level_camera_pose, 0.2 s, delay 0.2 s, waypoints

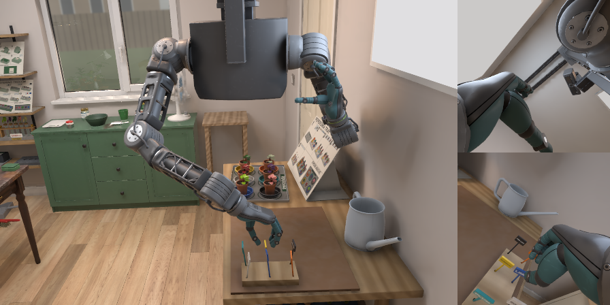R 77 625 917, 13 99 1, 99 -13 5, 24, tips 15 28 124, 21 67 125, 4 67 125, -13 67 122. L 225 206 1091, -88 -42 -22, -44 89 7, 96, tips 15 12 123, 21 -106 124, 4 -106 125, -13 -107 122. Base. Camera 1688, -2 36 93, 100 4 0
R519656479513599501599487505024t500500500i500500500m500500500r500500500 L556552523412458478456589507096t500500500i500500500m500500500r500500500 B500500500

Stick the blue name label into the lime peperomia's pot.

R520656478513599499599487501023i500499500m499500500 L556552523412458477456589507096
